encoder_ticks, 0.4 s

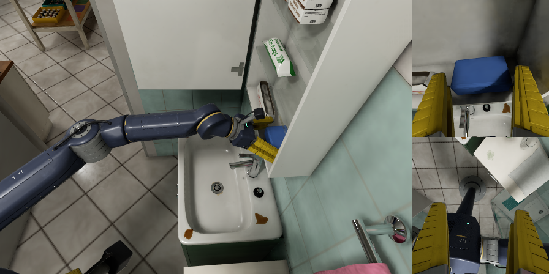R joints 127 28 -71 110 -98 140 -142, 351 -101 1421, 0 0 -100, 6 -100 0, 110. L joints 94 16 -85 53 -107 39 -4, 941 30 1244, 75 -50 -44, -56 -83 0, 110. Camera 488 -190 1851, 37 48 -79, 79 -61 0
3492,2368,1242,3295,933,3636,431,110,3114,2231,1086,2655,835,2490,2004,110

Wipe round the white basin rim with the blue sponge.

3492,2369,1242,3295,933,3636,432,110,3111,2212,1091,2621,847,2487,1981,110
